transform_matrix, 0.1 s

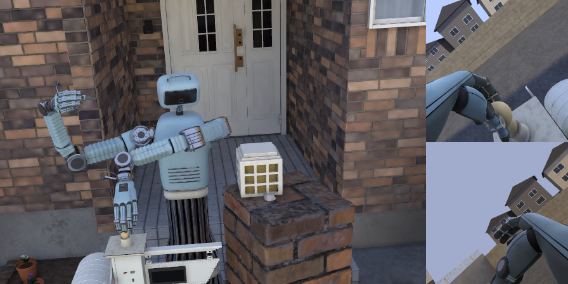R 367 -343 1737, -2 100 -2, 95 3 32, 108, tips 16 23 126, 25 155 127, 7 155 127, -11 156 122, -28 156 103. L 578 -220 1295, 1 1 -100, -100 -7 -1, 47, tips 16 -59 128, 25 -122 128, 6 -123 127, -12 -119 123, -28 -121 106. Camera 2030 88 2122, -94 3 -34, 5 100 -6
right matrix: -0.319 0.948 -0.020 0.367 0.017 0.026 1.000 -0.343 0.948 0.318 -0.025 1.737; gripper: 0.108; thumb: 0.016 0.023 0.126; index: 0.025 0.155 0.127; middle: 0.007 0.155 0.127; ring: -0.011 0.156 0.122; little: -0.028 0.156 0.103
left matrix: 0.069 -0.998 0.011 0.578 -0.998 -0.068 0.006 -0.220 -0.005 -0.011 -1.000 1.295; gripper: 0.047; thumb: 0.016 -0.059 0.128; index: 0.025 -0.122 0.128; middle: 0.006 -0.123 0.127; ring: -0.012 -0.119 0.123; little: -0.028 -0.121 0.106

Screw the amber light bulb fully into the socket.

right matrix: -0.318 0.948 -0.020 0.368 0.019 0.027 0.999 -0.342 0.948 0.318 -0.026 1.737
left matrix: -0.285 -0.958 0.003 0.580 -0.958 0.285 0.003 -0.218 -0.003 -0.002 -1.000 1.294; gripper: 0.032; thumb: 0.017 -0.076 0.125; index: 0.024 -0.106 0.126; middle: 0.006 -0.110 0.126; ring: -0.012 -0.110 0.123; little: -0.028 -0.114 0.106
